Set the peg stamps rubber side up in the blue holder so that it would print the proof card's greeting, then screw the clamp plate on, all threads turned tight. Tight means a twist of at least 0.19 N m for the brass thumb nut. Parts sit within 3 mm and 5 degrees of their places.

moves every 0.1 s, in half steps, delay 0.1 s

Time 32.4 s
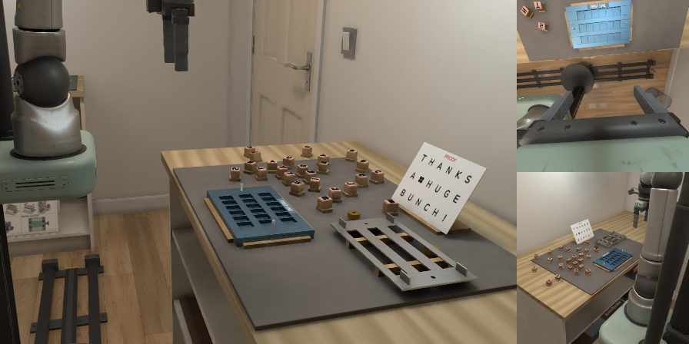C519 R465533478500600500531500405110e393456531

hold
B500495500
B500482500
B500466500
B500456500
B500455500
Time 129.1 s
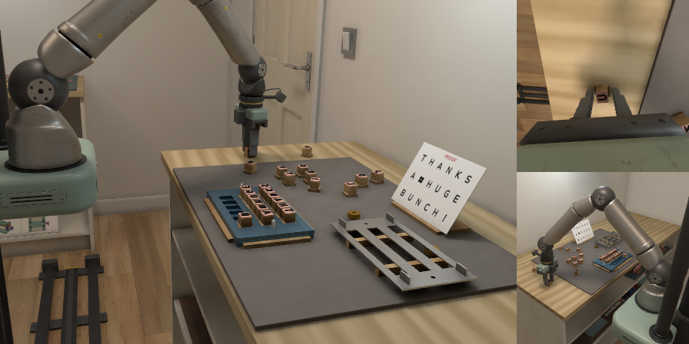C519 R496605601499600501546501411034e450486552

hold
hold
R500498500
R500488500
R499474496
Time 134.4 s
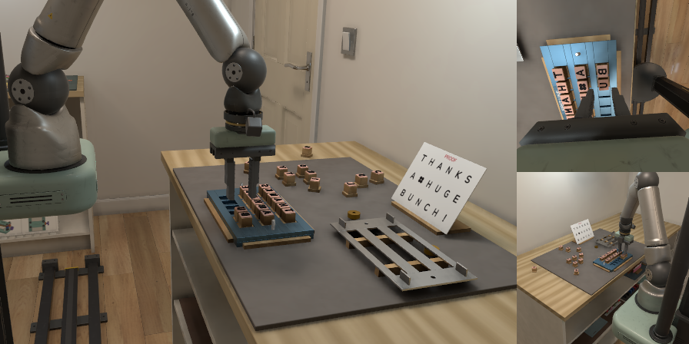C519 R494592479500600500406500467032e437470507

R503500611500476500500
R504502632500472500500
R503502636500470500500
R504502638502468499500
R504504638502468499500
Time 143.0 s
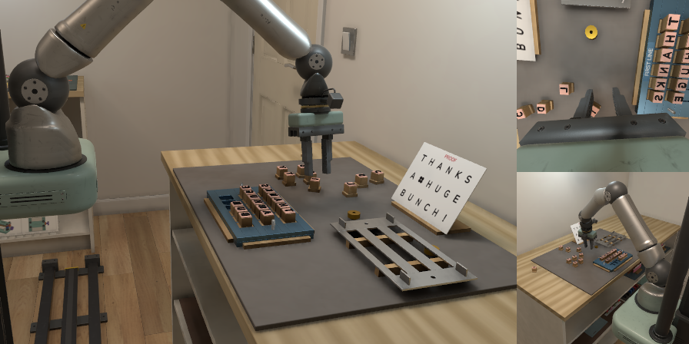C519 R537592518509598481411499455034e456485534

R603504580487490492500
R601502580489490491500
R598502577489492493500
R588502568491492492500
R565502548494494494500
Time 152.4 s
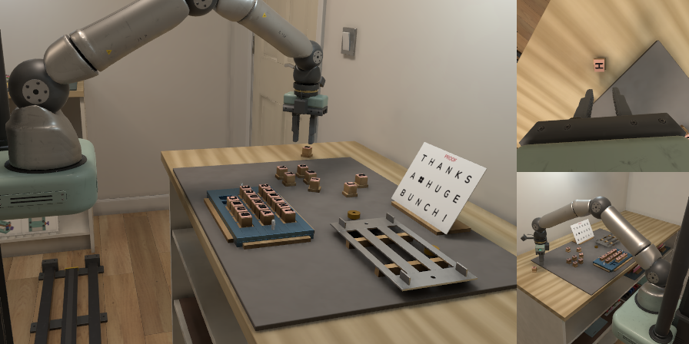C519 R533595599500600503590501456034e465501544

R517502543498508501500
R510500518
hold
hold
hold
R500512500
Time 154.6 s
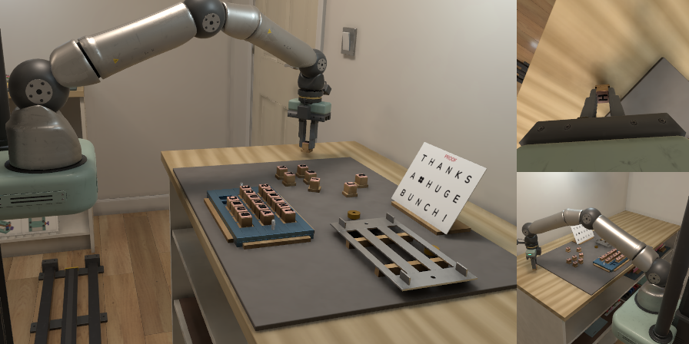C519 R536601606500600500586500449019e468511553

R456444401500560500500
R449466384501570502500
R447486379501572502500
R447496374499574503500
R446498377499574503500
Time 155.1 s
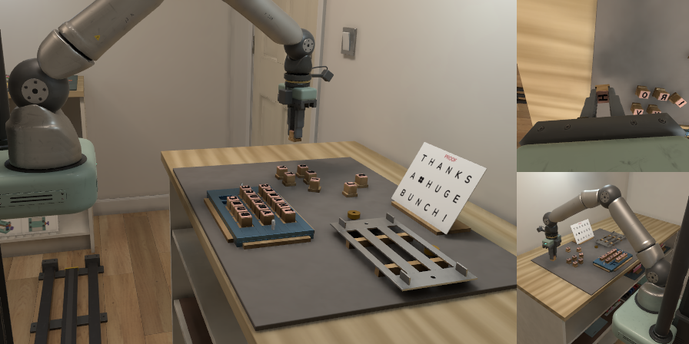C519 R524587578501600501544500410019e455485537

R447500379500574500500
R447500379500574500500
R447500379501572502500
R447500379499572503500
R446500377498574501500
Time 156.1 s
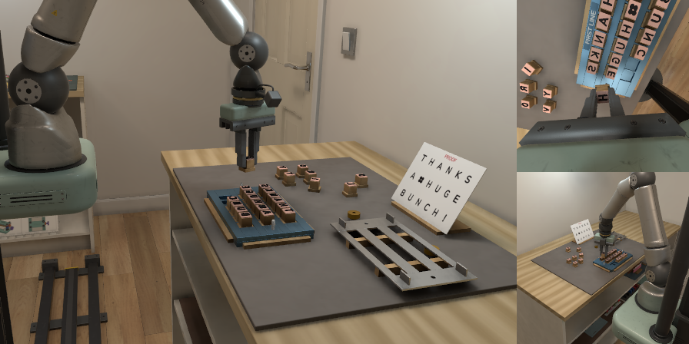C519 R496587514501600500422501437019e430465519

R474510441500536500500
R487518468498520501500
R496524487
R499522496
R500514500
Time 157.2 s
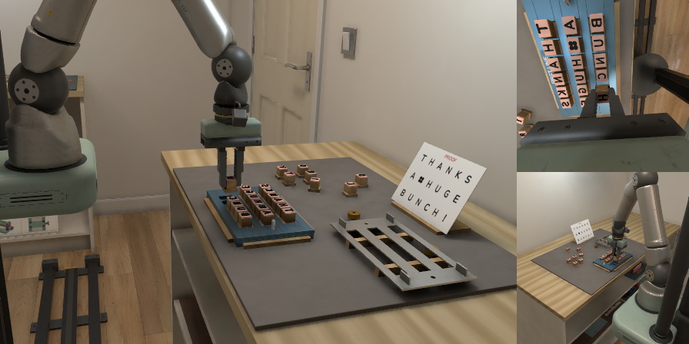C519 R488592496500600500405500469019e432466515

R500526500
R501526502
R498522501
R497516499
R498510501
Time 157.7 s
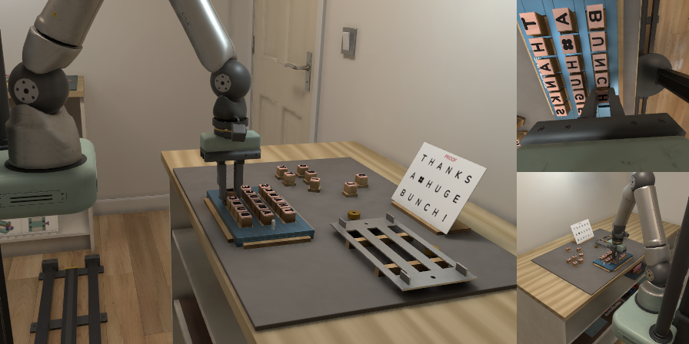C519 R488600496501600500405501469019e436468514

hold
hold
R499500498500500500512
hold
hold
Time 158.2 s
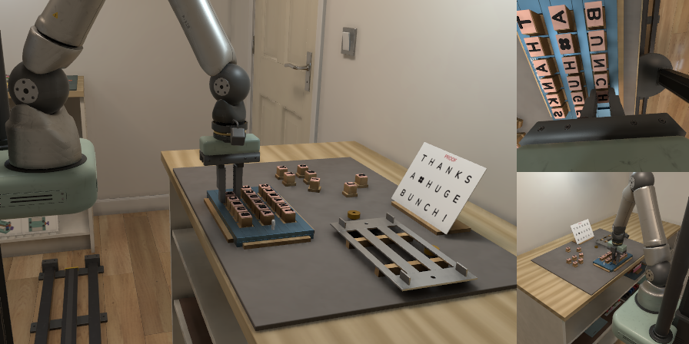C519 R488601496501600500405501469019e437469514

hold
hold
R500490500
R500478500
R500464500
R501456502
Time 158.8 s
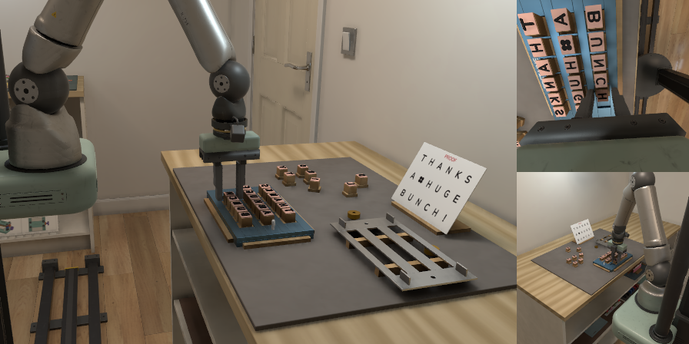C519 R487599496501600500405501469031e435468514

R510466509500504500500
R525484519501510502503
R550496536501516502500
R572500552500524500500
R590500567500530500500e549532532
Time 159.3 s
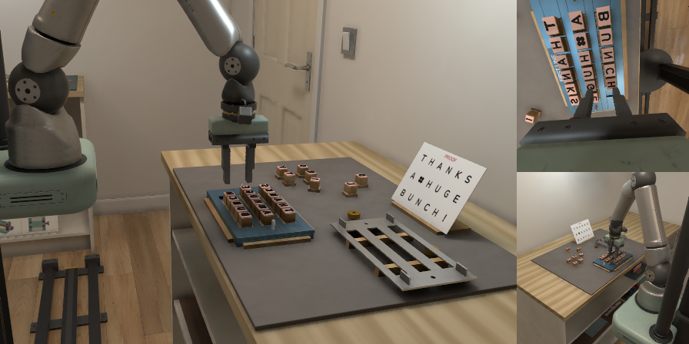C519 R493592500500600500403500476034e434467517

R598502573500534500500e556540536
R601504576500534500500
R601506576500534500500
R595508569500532500500
R584506561500528500500
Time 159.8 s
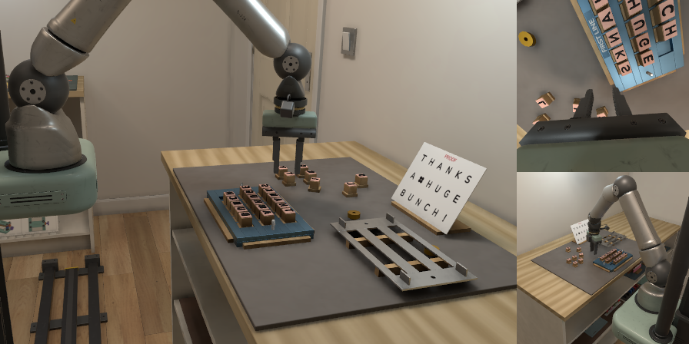C519 R520592520500600500400500507034e449478528

R561504545499520498500
R539502527501512497500
R516500511501506497500
hold
R500500500500500500500
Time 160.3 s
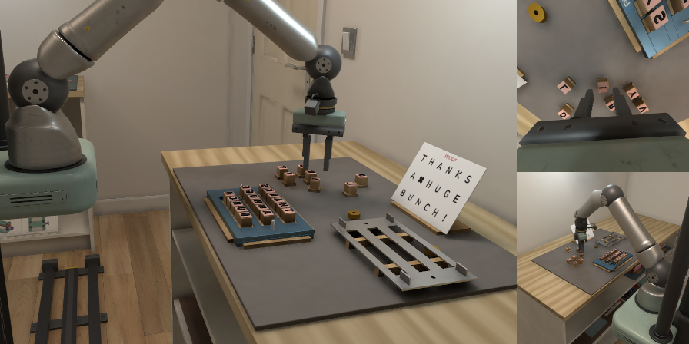C519 R534593530500600500403500524034e457487535

hold
hold
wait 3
R499500498
hold
hold
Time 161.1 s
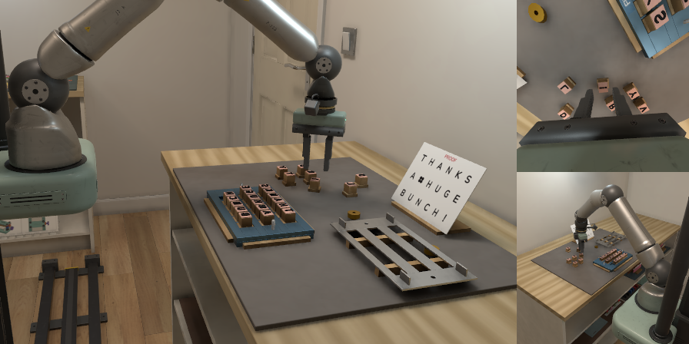C519 R534593530500600500403500524034e457487535

hold
R500512500
R500524500
R501534502
R499538503
R500532500
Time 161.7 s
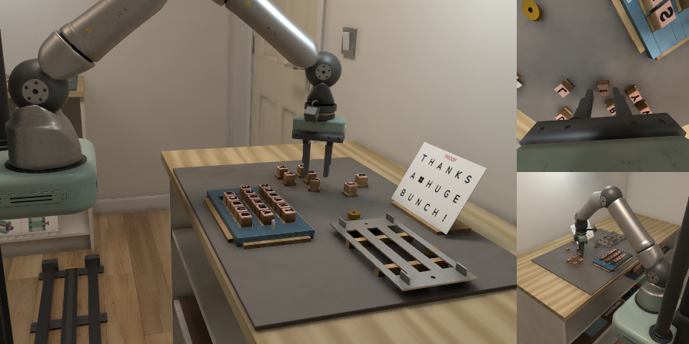C519 R534598530500600500403500524034e459489535

R500524500
R500514500
R500504500500500500466
hold
hold
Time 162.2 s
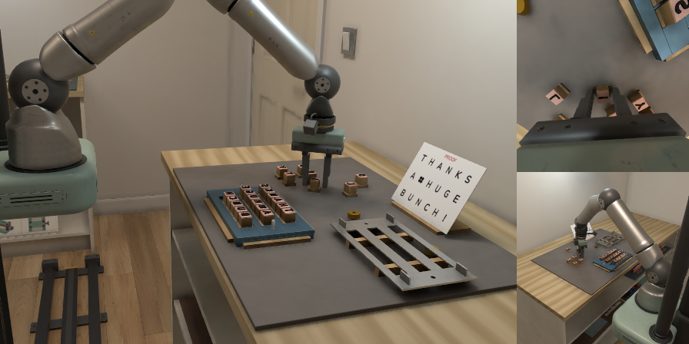C519 R534603530500600500403500524033e461492535

hold
R500498500
R498486501
R495472497500498500500
R476448485500492500500
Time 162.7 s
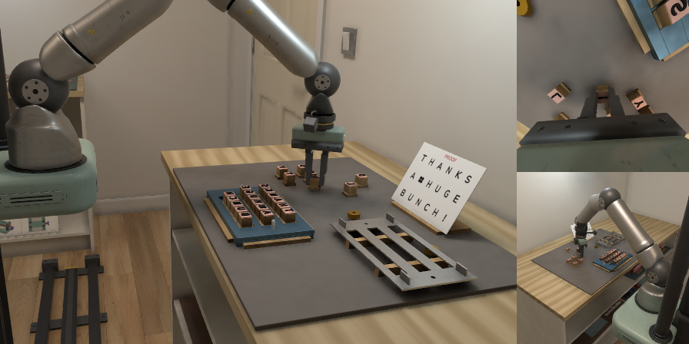C519 R534601530500600500403500524019e461491535

R451432472500484500500
R419438453500474500500
R396458440500466500500
R382482432500462500500
R378502431501460502500
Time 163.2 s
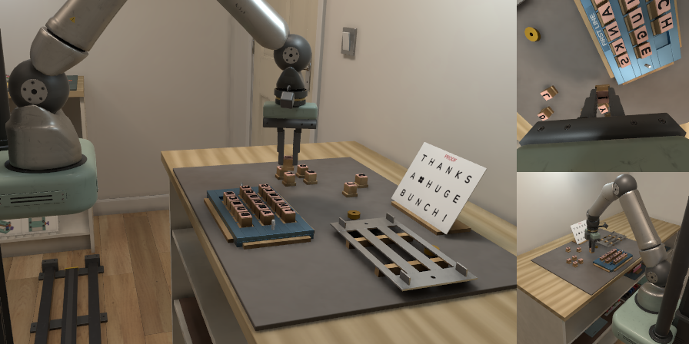C519 R514587519501600500400501501019e445475529

R382518432499462503500
R393524439499466503500
R420520455501474502500
R451514472500484500500
R479506488498492501500
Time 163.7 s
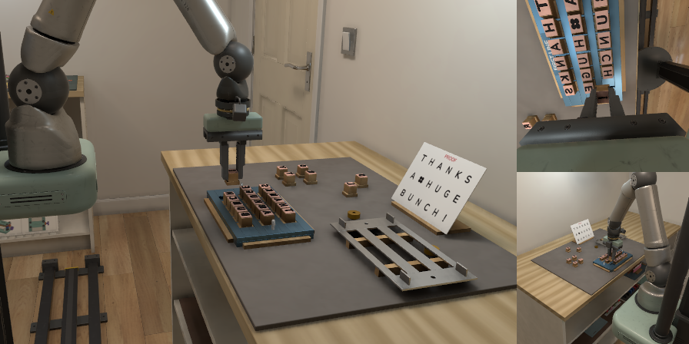C519 R487592503500600501404501471019e430465519

R495502497
hold
hold
R500508500
R500518500
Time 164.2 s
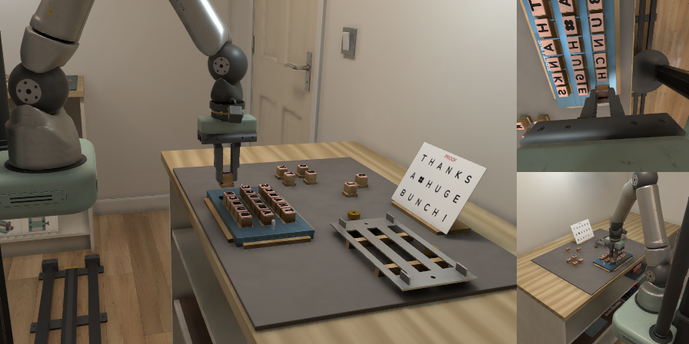C519 R486592503500600500405500469019e429464518

R499524498
R499526498
R500526500
R500522500
R500516500
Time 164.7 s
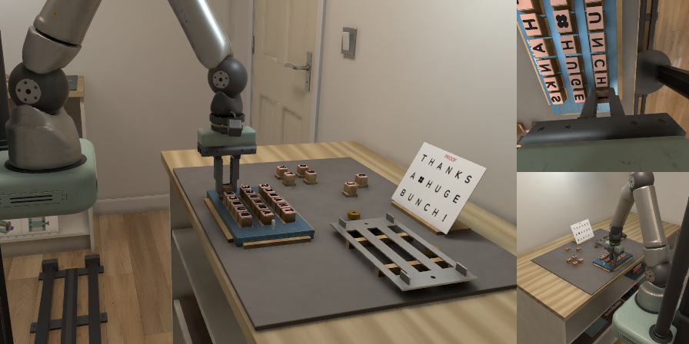C519 R486599503500600500405500469019e434467518

R497510499
hold
hold
R497500499500500500512
hold
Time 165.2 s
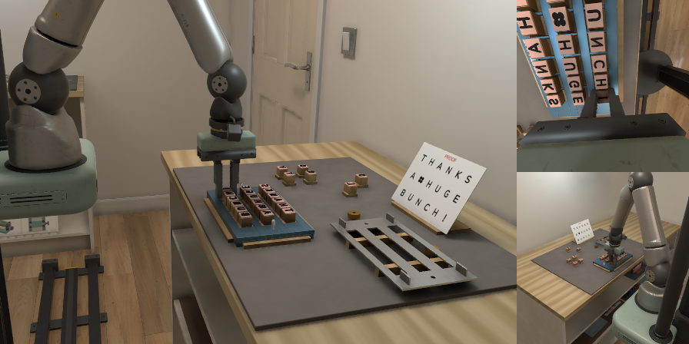C519 R486601503501600500405501469019e436468517

hold
hold
R503498501
R502488499
R500474500
R504456499500496500500
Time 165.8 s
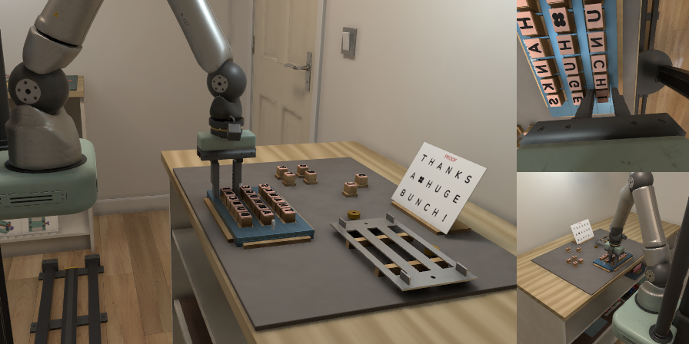C519 R485600502500600500405500469031e435467517

R511448496499486503500
R528462489499462503500
R547480482500438500540e512508473
R563494473500416500540
R572498470500404500540
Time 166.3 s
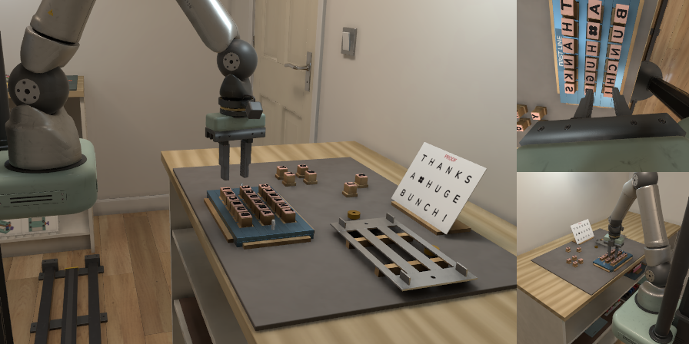C519 R491590500500600500417500444048e431465515

R576502470500398500539
R578502470500396500500
R576502468502396499500
R576504470502398499500
R576506470500398500500
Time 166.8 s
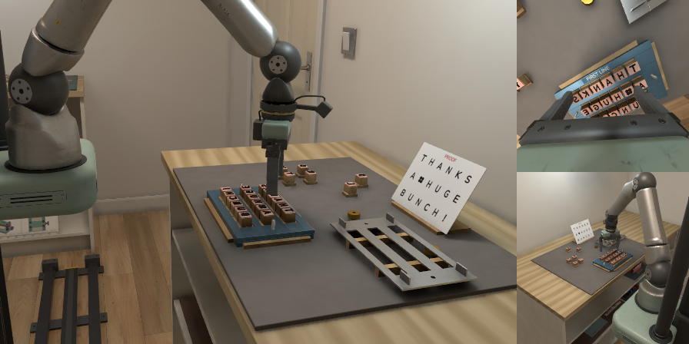C519 R512590492500600500498500400110e443474504

R576508470499396498500
R576510468499398498500
R576510468500398500500
R577510472500396500500
R576510470499398498500
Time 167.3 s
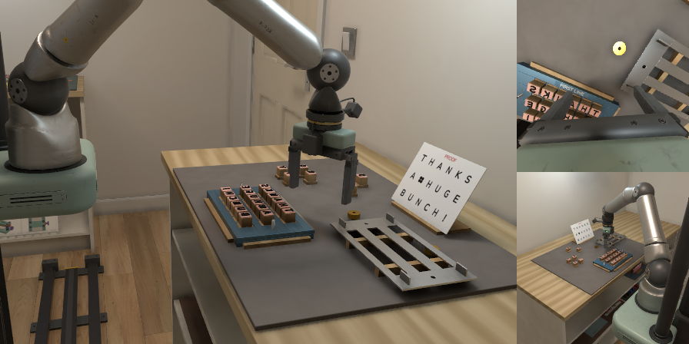C519 R533592483499600500582501442110e455489491

R572508470499402498500
R567506473499412498500
R549504482499434498500
R530502488500458500500
R515500495500480500500
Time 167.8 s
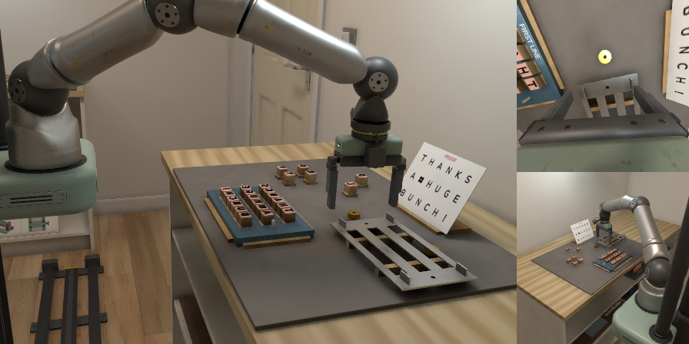C519 R551594476500600500597500522110e465508484

hold
hold
hold
R500510500
R500520500
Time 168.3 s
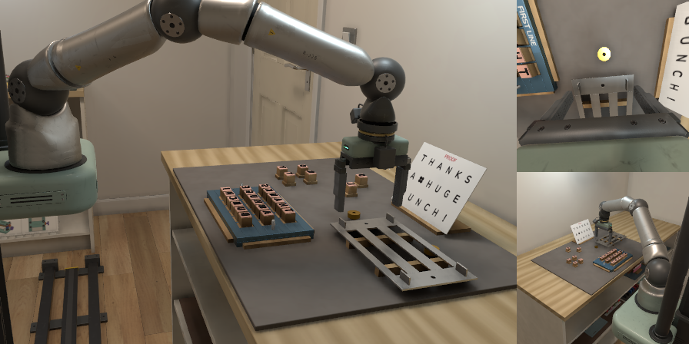C519 R553594475500600500595500531110e466511484

R500528500
R500530500
R500524500
R500518500
R500510500
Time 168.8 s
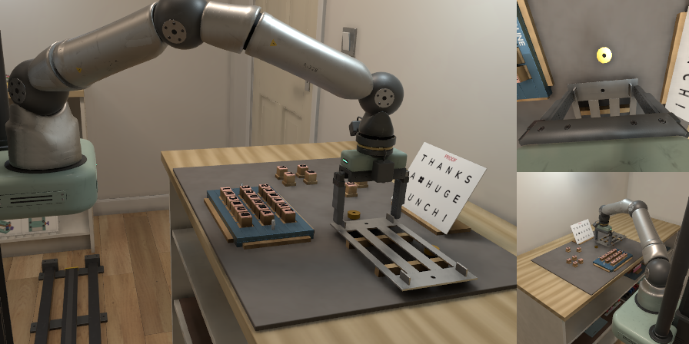C519 R553600475500600500595500531110e468513483

hold
hold
R499500498499500498460
R499500498499500498460
R500500500500500500460
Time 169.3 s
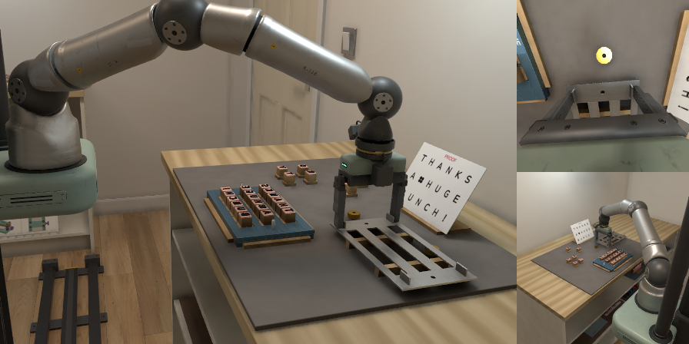C519 R553602475500600500595500531106e468514483

R501500502500500500490
R500498500500500500490
R500490500500500500490
R500480500
R493466504
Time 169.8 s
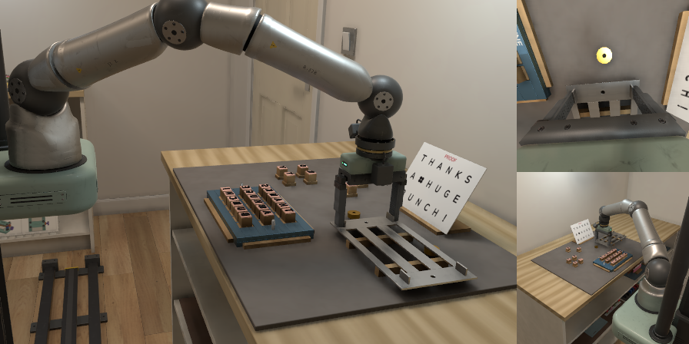C519 R553601475500600500595500531102e467513483

R484454510
R465458522
R444470536
R425484546e450424502
R413494555
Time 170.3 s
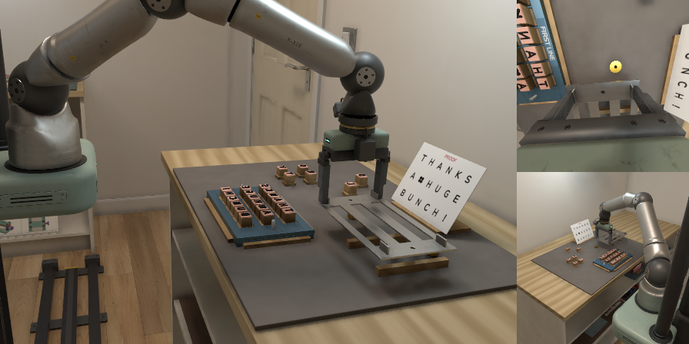C519 R545592480500600500595500531102e461501484

R408500558
R408500560
R406502559
R405502557
R406502559
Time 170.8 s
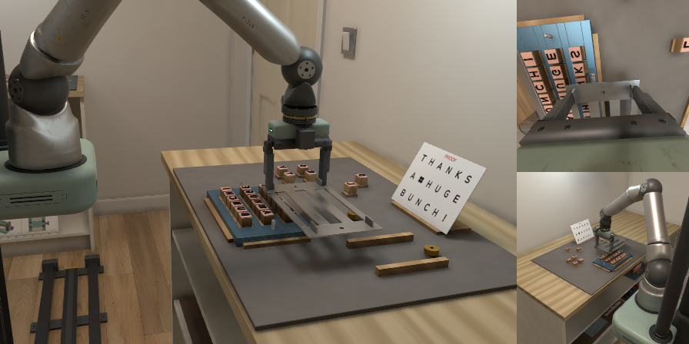C519 R518592497501600500595499531102e446482488

R410502558
R417502553
R427502546
R449502532
R470500518
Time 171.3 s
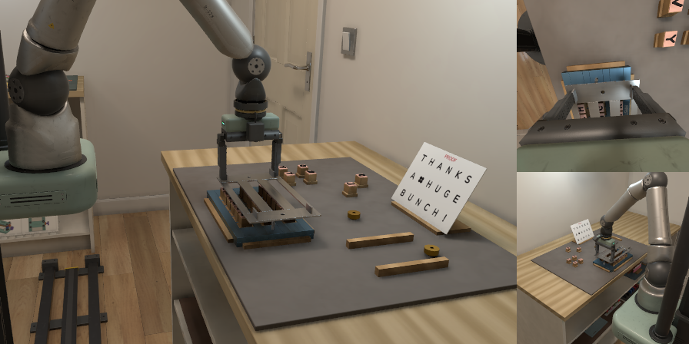C519 R497593511501600500595499531102e434470497

R488504508
R497508503498500501500
hold
hold
hold
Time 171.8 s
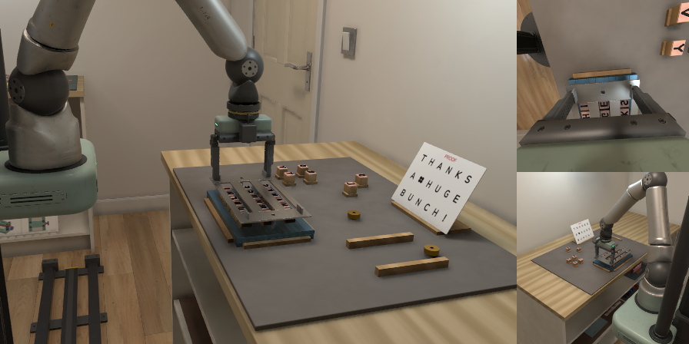C519 R493594514500600500595500531102e433469498

hold
R500502500
R500506500
R500508500
R499508498
R500508500
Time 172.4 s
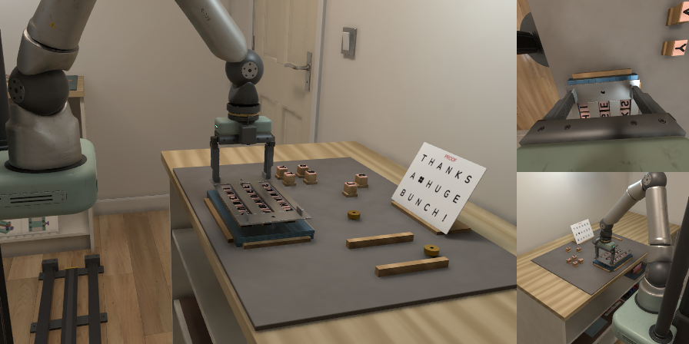C519 R493595513500600500595500531102e434470498

R500508500
hold
hold
hold
R500504500
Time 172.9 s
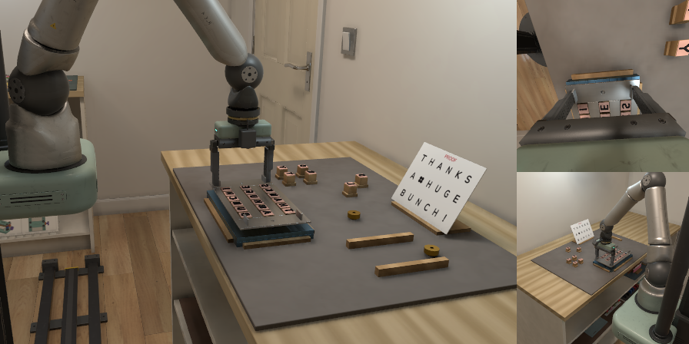C519 R493597513500600500595500531102e435470498

R500510500
R500512500
R500512500
R500510500
R499506498
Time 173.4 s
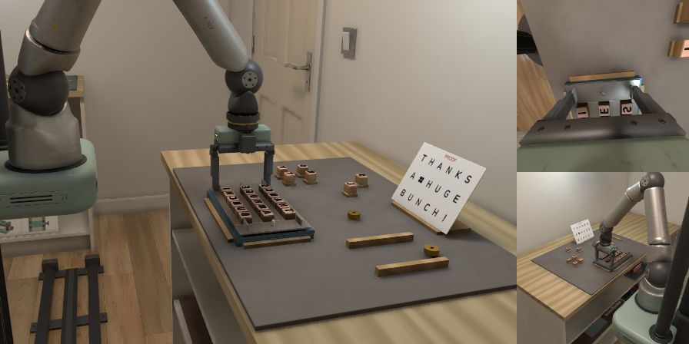C519 R493600514500600500595500531102e437472498

R499502498
hold
R500500500
hold
R500500500500500500510
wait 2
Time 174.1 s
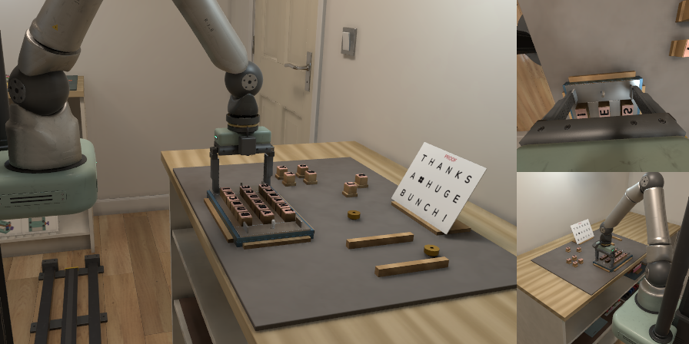C519 R493601513500600500595500531106e438472498

hold
R500498500
R500488500
R502474499
R508460497
R516452492
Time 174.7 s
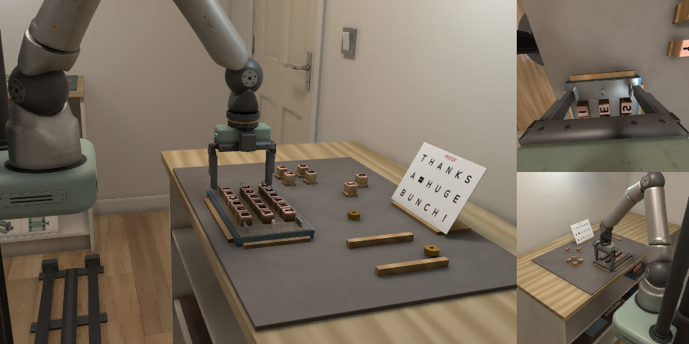C519 R493598513500600500595500531110e436471498

R547466482500502500500
R578486470500504500460
R606500458500504500460
R621504453500504500460
R629510450500504500467
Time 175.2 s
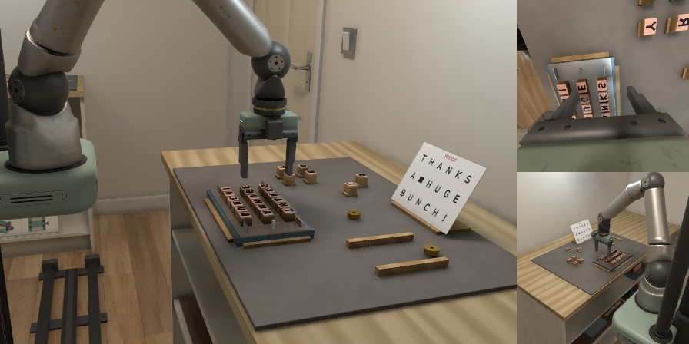C519 R509591507500600500596500529072e440475494

R631516450499504498500
R625518452499504498500
R612518456499504498500
R582514468499504498500
R552508480
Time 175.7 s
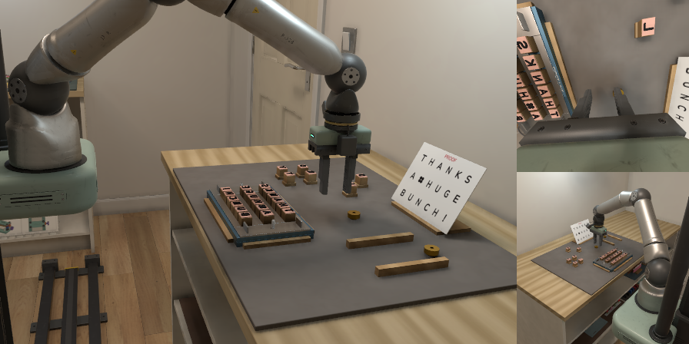C519 R543595494500600500597500525039e461498489

R524502490
hold
hold
R501500502
hold
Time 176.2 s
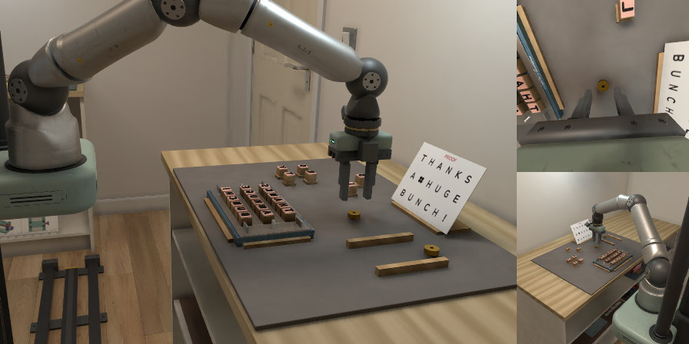C519 R550596491500600500597500524039e465504489

R500500500
R500506500
R502516499
R500528500
R500536500
R500536500
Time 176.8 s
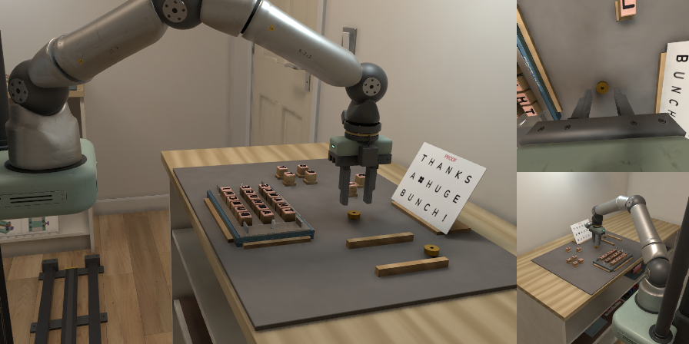C519 R550599491500600500597500524039e466505489

R500530500
R500518500
hold
R500500500500500500461
hold
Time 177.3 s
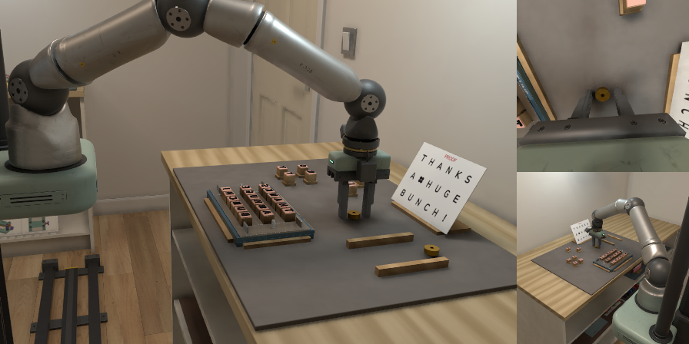C519 R550605491500600500597500524039e468509489

R500500500
hold
R500494500
R500484500
R491464505500502500500
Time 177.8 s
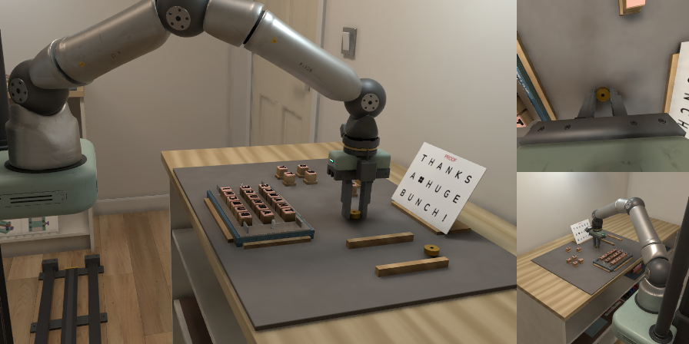C519 R550604491500600500597500524024e468508489

R474442511500506500500e471454495
R446432522501512502500e453428499
R416434532501518502500
R396450541500520500500
R384470545500524500500
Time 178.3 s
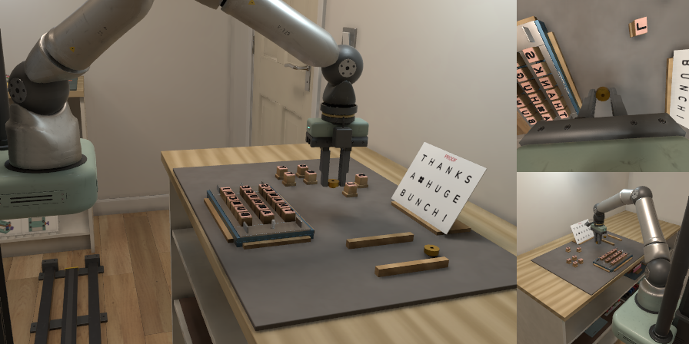C519 R539591496500600500599500516024e457492490

R381488546501526502500
R379498547501526502500
R384502545503524501500
R392504543501522502500
R415504535501518502500
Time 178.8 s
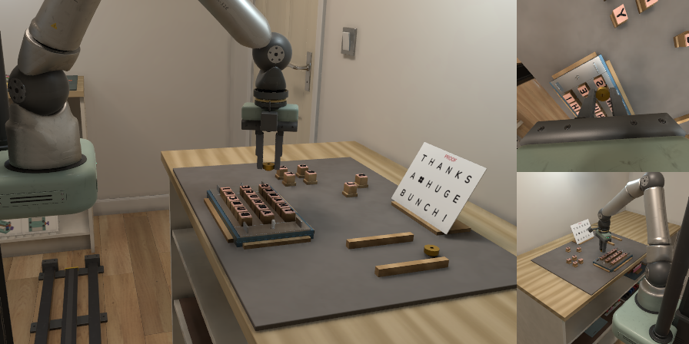C519 R504587509501600500600499491024e437471498

R442502523501512502500
R470502512501506502500
R489500506
hold
R500500500
